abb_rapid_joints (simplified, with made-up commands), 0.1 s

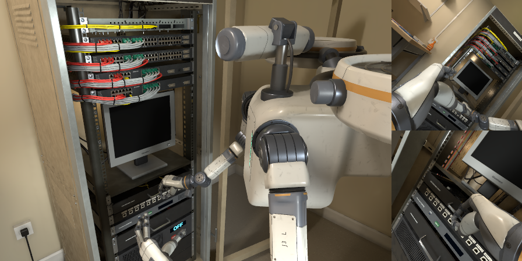R joints -7 43 -33 75 -77 -31 134, 425 -349 13, 51 -11 -85, 82 -21 52, 0, tips 13 35 123, 19 45 122, 6 44 68, -10 41 60, -22 40 55. L joints -6 35 -26 81 -16 61 119, 335 75 216, -12 -99 10, -93 7 -37, 96, tips 15 12 123, 21 -106 124, 4 -106 125, -13 -107 122, -28 -104 102. Torso joints 598. Camera 209 699 765, 5 -93 -38, -100 -6 0
T_ROB_R: MoveAbsJ [-7.3,42.8,-33.0,75.4,-76.7,-31.4,133.6], v10, fine, tool0;
T_ROB_R: g_MoveTo 0.0;
T_ROB_R: Set_thumb [13.1,35.2,122.5];
T_ROB_R: Set_index [19.4,45.1,122.0];
T_ROB_R: Set_middle [6.5,44.0,68.0];
T_ROB_R: Set_ring [-9.9,41.4,60.2];
T_ROB_R: Set_little [-21.7,39.8,54.6];
T_ROB_L: MoveAbsJ [-6.2,35.0,-26.5,81.4,-16.0,61.4,118.8], v10, fine, tool0;
T_ROB_L: g_MoveTo 96.0;
T_ROB_L: Set_thumb [15.0,12.0,123.1];
T_ROB_L: Set_index [21.1,-105.6,124.2];
T_ROB_L: Set_middle [4.0,-106.2,125.3];
T_ROB_L: Set_ring [-12.6,-106.9,121.5];
T_ROB_L: Set_little [-28.1,-104.4,102.2];
Set_torso [598.4];

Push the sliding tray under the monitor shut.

T_ROB_R: MoveAbsJ [-5.9,42.7,-33.1,73.7,-77.2,-30.6,134.2], v80, fine, tool0;
T_ROB_R: Set_thumb [13.4,38.6,121.4];
T_ROB_R: Set_index [19.0,52.4,124.9];
T_ROB_R: Set_ring [-10.0,41.5,60.3];
T_ROB_R: Set_little [-21.4,39.9,54.6];
T_ROB_L: MoveAbsJ [-6.1,35.0,-26.5,81.4,-16.1,61.3,118.9], v10, fine, tool0;
